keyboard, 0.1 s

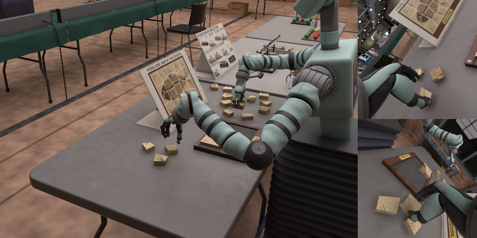R 300 696 1616, 1 100 1, -49 1 -87, 27, tips 13 20 104, 18 59 105, 3 60 105. L -10 668 1216, -1 100 1, 68 1 -74, 51, tips 13 -7 105, 18 -71 106, 3 -70 105. Base. Camera 771, 1 44 90, 100 -2 0

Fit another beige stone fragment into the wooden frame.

R> a9 s14 e6 x15
